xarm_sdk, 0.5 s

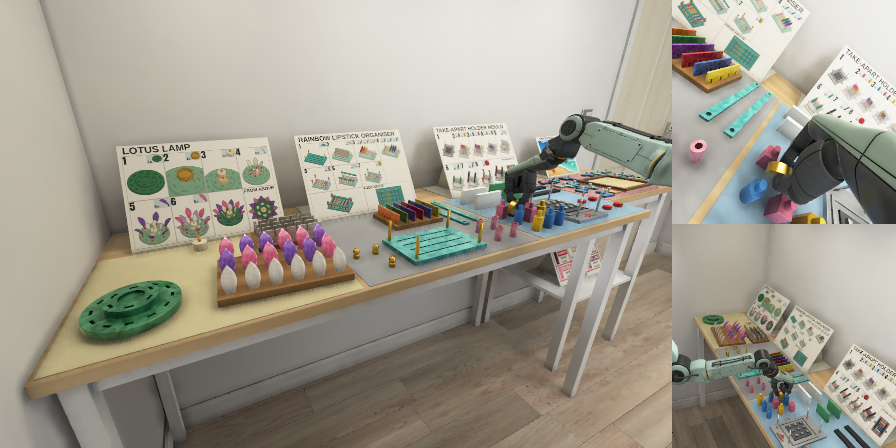R 706 -26 53, 0 0 -100, 99 15 0, 0, tips 19 44 148, 23 64 149, 8 53 78, -13 50 69. Base. Camera -69 758 357, 91 -23 -36, -25 -97 -2
arm.set_servo_cartesian([705.7, -25.8, 53.5, -179.9, 0.0, 98.5])
arm.set_gripper_position(0)
arm.move_thumb(19.5, 43.7, 148.1)
arm.move_index(22.6, 64.1, 149.2)
arm.move_middle(8.2, 52.5, 77.8)
arm.move_ring(-13.4, 49.9, 69.3)
base.move(0.0, 0.0, 0.0)

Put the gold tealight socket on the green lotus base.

arm.set_servo_cartesian([706.6, -25.8, 80.3, -179.9, 0.0, 98.4])
arm.move_thumb(20.5, 53.1, 144.8)
arm.move_index(22.6, 58.9, 146.5)
arm.move_middle(8.2, 53.0, 76.6)
arm.move_ring(-13.4, 51.4, 67.7)
